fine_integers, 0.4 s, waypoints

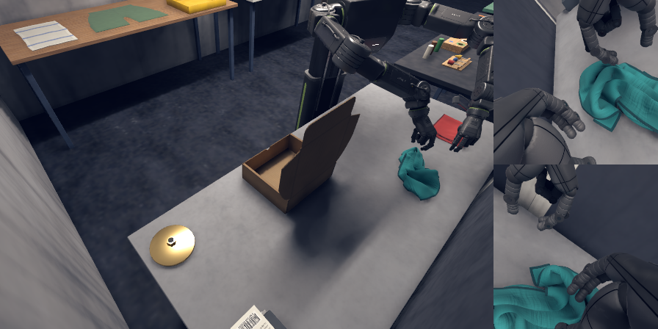R 561 17 112, 0 0 -100, 98 19 0, 32, tips 13 17 104, 20 62 105, 5 62 106, -8 34 56, -18 33 50. L 608 142 110, 0 0 -100, -66 75 0, 29, tips 12 -19 104, 20 -60 106, 5 -61 105, -8 -34 55, -18 -33 50. Base. Camera 1104 -864 796, -66 22 -71, 31 95 1
56070,1664,11168,19954,24265,38,3179,1259,1741,10418,1970,6160,10501,548,6200,10557,-771,3404,5561,-1804,3324,4955,60826,14191,11027,11046,-29378,-11,2891,1247,-1904,10427,1958,-6021,10551,506,-6089,10518,-848,-3373,5499,-1777,-3282,4986,0,0,0

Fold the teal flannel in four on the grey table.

52558,7717,6328,25091,18885,33,2666,1270,1848,10420,1970,6071,10501,546,5979,10516,-871,3404,5560,-1788,3327,4908,62930,8152,6221,6815,-30638,46,3010,1244,-1849,10427,1959,-5951,10551,506,-6011,10518,-841,-3377,5611,-1794,-3326,4996,-14,6,1
